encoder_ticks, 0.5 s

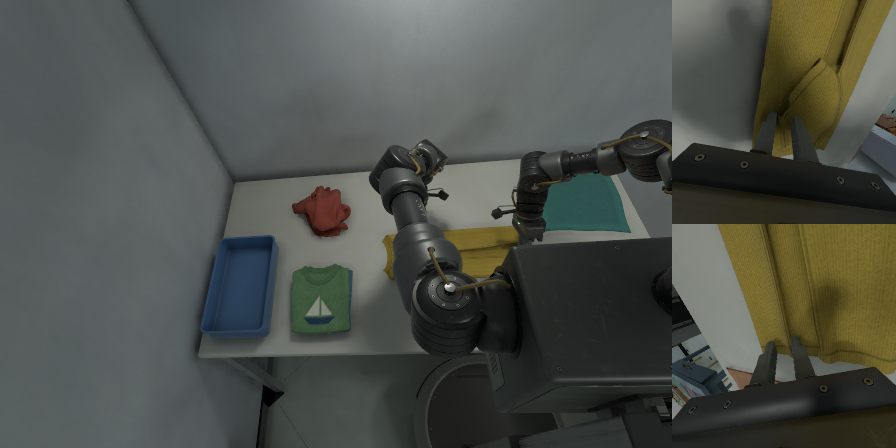R joints 78 -2 -127 66 -61 29 -109, 422 -70 30, -47 0 -88, 88 0 -47, 22. L joints 77 11 -127 52 -70 30 -138, 503 237 35, -43 1 -90, -90 1 43, 22. Torso joints 826. Base. Camera -120 346 1074, 55 12 -83, 1 -99 -14
2932,2024,604,2803,1354,2378,808,22,2929,2168,607,2639,1251,2395,482,22,826,0,0,2048

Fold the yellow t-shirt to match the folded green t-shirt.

2953,2052,624,2886,1389,2228,864,25,2943,2212,659,2734,1314,2255,552,25,826,0,0,2048
